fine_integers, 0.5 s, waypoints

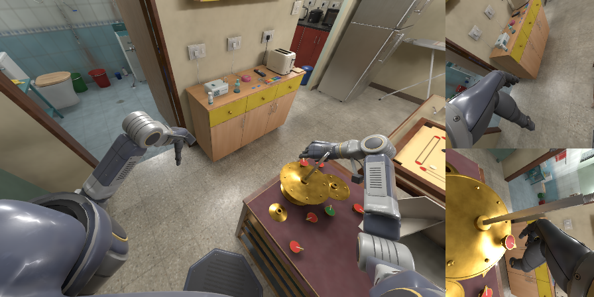R 586 -283 985, 43 -3 -90, 7 100 0, 34, tips 15 14 124, 15 80 125, 6 44 74, -10 40 66, -21 39 60. L 442 242 1081, 0 0 -100, -100 0 0, 96, tips 15 12 123, 21 -106 124, 4 -106 125, -13 -107 122, -28 -104 102. Base. Head 12 49. Camera 109 16 1529, 64 14 -76, 21 -98 0
58626,-28320,98537,886,26969,-219,3350,1483,1357,12404,1493,8029,12515,582,4385,7444,-959,4001,6594,-2147,3919,5953,44237,24234,108075,22195,-22198,-12,9600,1505,1199,12309,2110,-10567,12423,400,-10621,12530,-1254,-10690,12154,-2815,-10437,10222,0,0,0,2105,8615

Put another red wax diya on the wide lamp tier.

63139,-34906,96373,5491,26552,-1227,3384,1491,1324,12404,1495,8072,12516,583,4387,7457,-960,4005,6579,-2112,3926,5870,44248,24226,108074,22200,-22202,-6,9600,1505,1199,12308,2110,-10567,12423,400,-10621,12530,-1254,-10690,12154,-2815,-10437,10222,3,0,-1,2105,8615
